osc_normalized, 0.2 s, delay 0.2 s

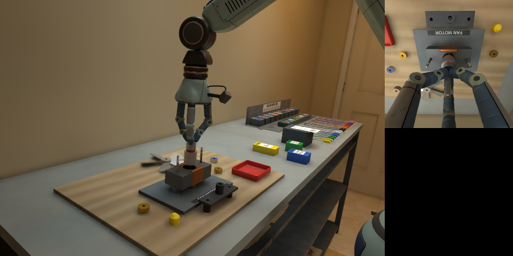R 468 144 161, 0 -1 -100, 49 87 0, 3, tips 0 -10 146, 7 4 147, -8 5 146. Base. Camera 44 697 353, 59 -77 -24, -78 -62 7

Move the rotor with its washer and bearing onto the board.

[-0.003, -0.001, 0.005, 0.000, 0.000, 0.000, 1.00, 0.000, 0.000, 0.000, 0.000, 0.000, 0.000, 0.000, 0.000, 0.000, 0.000, 0.000, 0.000]
